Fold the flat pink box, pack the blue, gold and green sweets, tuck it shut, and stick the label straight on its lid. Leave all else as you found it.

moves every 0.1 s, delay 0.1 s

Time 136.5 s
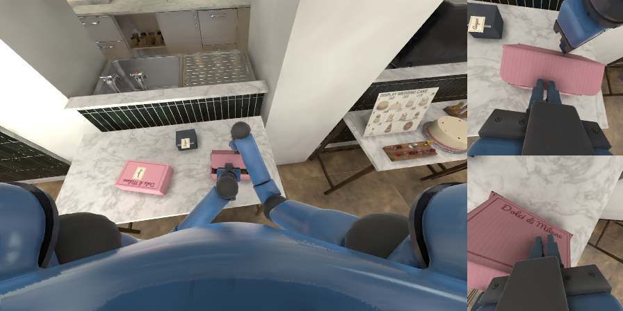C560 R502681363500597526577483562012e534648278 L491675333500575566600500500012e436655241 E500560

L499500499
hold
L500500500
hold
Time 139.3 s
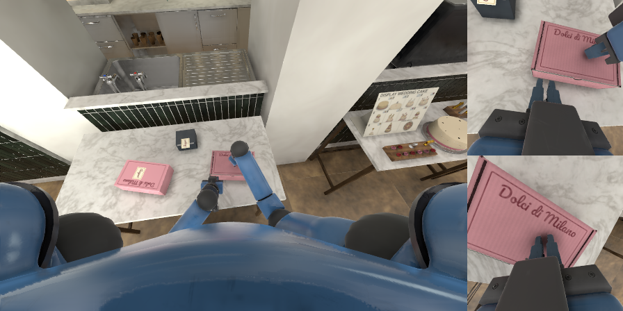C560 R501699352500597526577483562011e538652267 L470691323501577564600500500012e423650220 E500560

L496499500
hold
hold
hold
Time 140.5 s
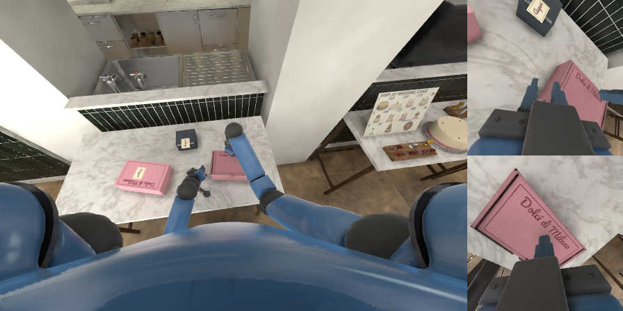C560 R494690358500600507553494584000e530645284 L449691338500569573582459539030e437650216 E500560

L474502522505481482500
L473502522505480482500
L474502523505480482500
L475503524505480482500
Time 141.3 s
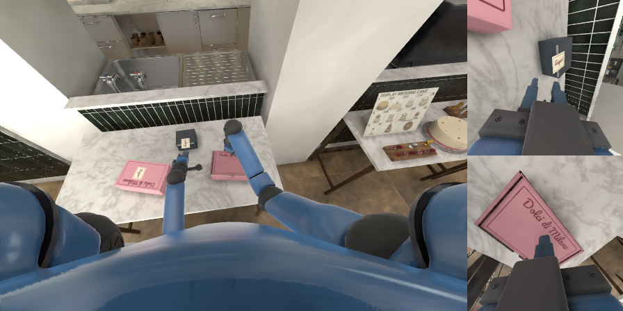C560 R494689359500600505552495585000e530644286 L427695360490559580513421560030e443655234 E500560

L494506517503488490500
hold
L500500499500500499500
hold
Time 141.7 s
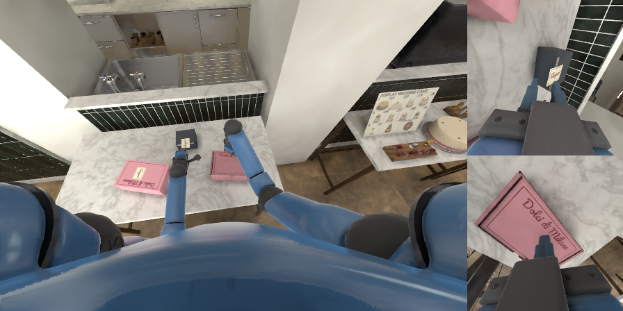C560 R494689359500600505552496585000e530644285 L424698367485557581490418556030e442655241 E500560

hold
L498504513
L495508526
L495506528500499500500
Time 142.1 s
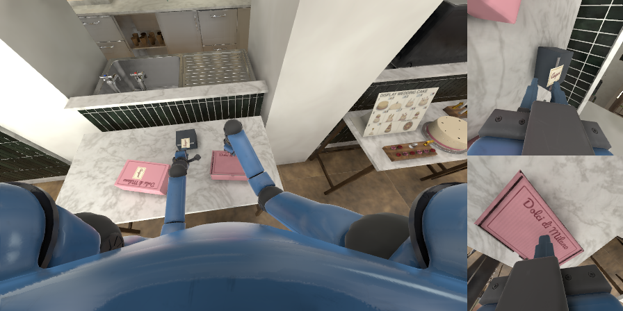C560 R494689359500600505552495585000e530644286 L423699370485557581489418556030e442655244 E500560

L496502522
L498499513
L499499507
hold
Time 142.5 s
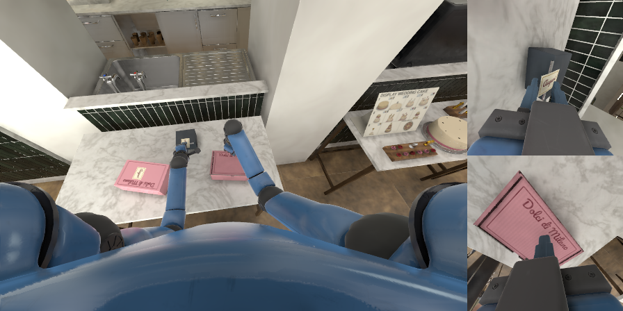C560 R494689359500600505552496585000e530644285 L421700379485557581489418556030e441655253 E500560

hold
L500499500500500500470
hold
hold
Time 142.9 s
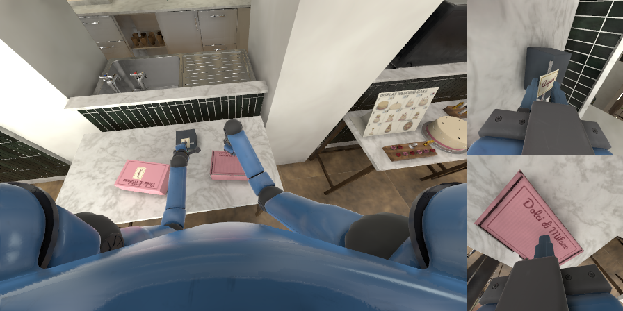C560 R494689359500600505552495585000e530644286 L421700380485557581489418556030e441655254 E500560

hold
hold
hold
L500500500
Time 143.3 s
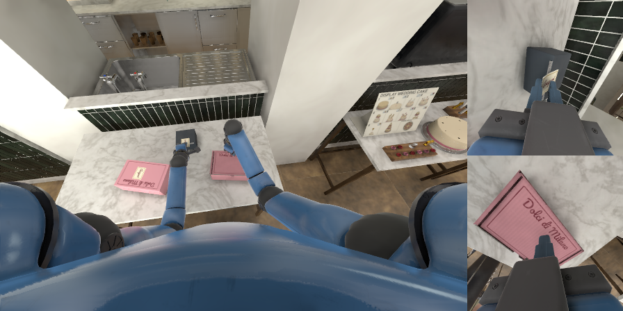C560 R494689359500600505552495585000e530644286 L421700380485557581489418556009e441655254 E500560

hold
hold
hold
L500496498
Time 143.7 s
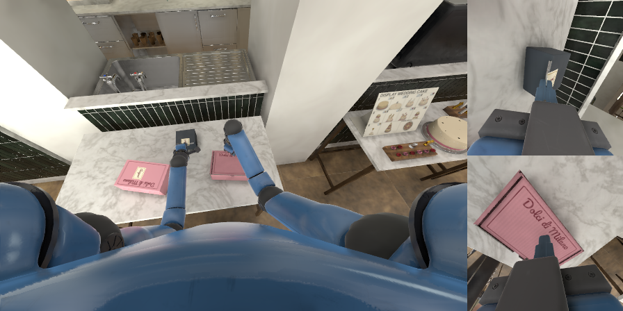C560 R494689359500600505552495585000e530644286 L421700380484557581489418556000e441655254 E500560

L500490496
L502480490
L505471484
L513473473500502500500
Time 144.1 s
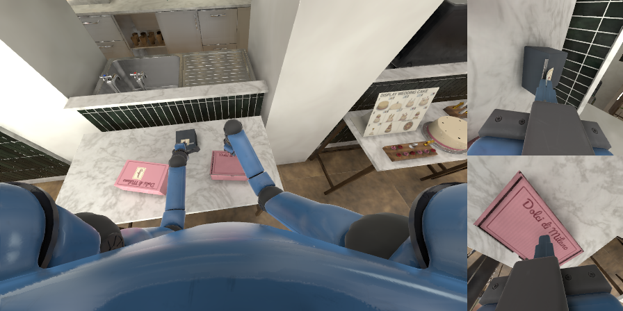C560 R494689359500600505552496585000e530644285 L422695378485557581489418556000e441655251 E500560

L523479466501504500500
L536487469501504501500
L545494475501504501500
L549498480501504500500
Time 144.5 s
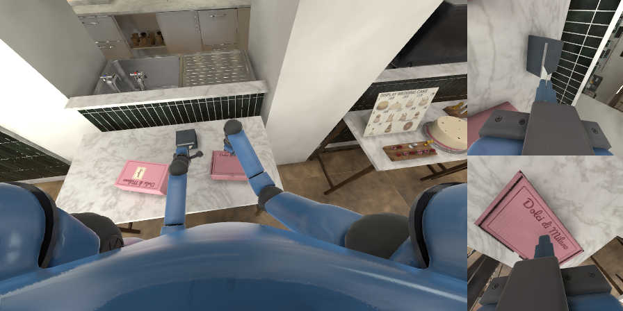C560 R494689359500600505552495585000e530644286 L432686366488557581492418556000e442655238 E500560

L551499482501504500500
L551500483501505500500
L551500483501505499500
L551500483501504499500
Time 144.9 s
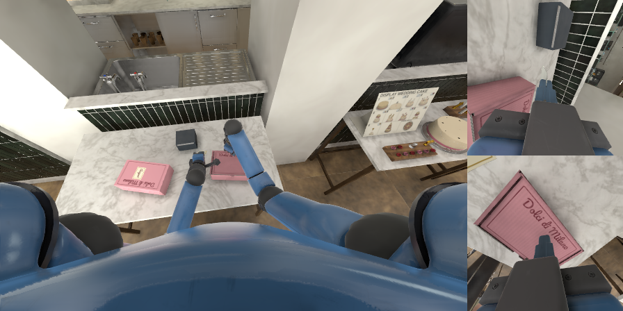C560 R494689359500600505552496585000e530644286 L454685357492555583496417555000e438654231 E500560

L551500482501504500500
L551500483501505500500
L551501485501505500500
L548505495501505500500
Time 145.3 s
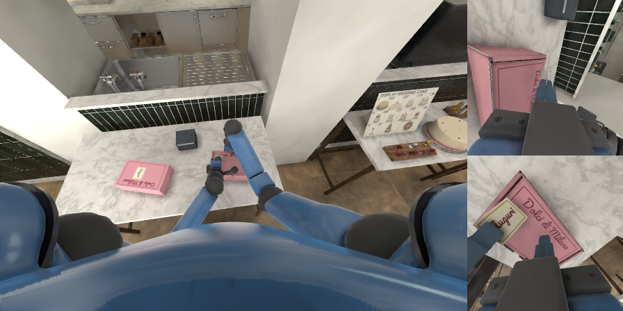C560 R494689359500600505552495585000e530644286 L477685349498554584499416554000e433654234 E500560

L541508506501504500500
L525506507
hold
L500500500499501499500
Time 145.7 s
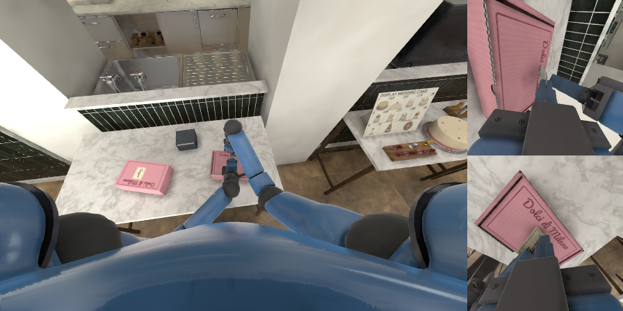C560 R494689359500600505552496585000e529644286 L493687349501552585502415552000e437655241 E500560

L499499499
hold
L500501499
R501502497 L500507498
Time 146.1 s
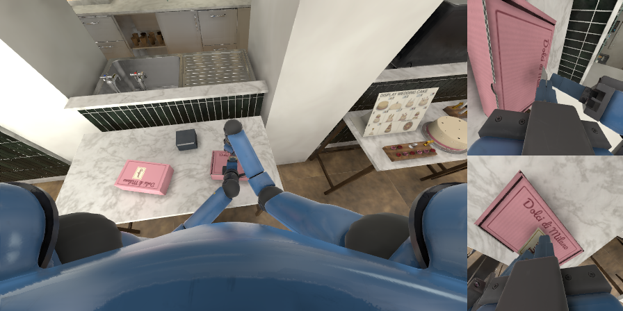C560 R494689359500600505552495585000e530644286 L494687350503553585501415553000e438655242 E500560

R501506494500501500500 L499514497
R500510496 L499515496
R499514498 L499513495
R500516499 L499510495
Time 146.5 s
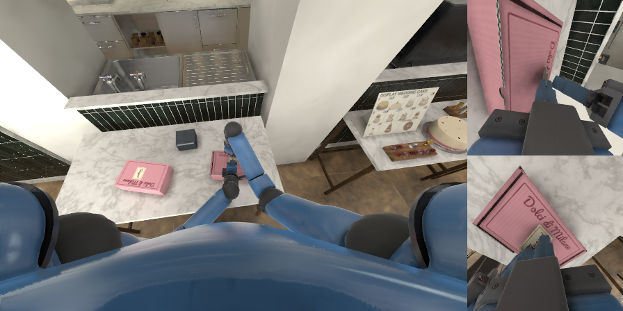C560 R494691357500600505552495585000e530645284 L493692348503553585501415553000e437655241 E500560

R500515500 L500509496
R500512501
R500510500
R500509499
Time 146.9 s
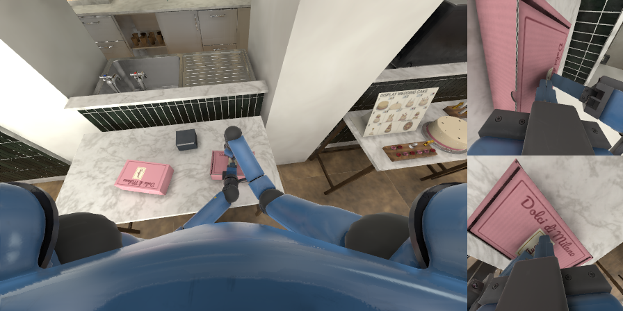C560 R494698357500600505552495585000e530646283 L493696347503553585501415553000e436655240 E500560

R500507500
hold
hold
L500500501
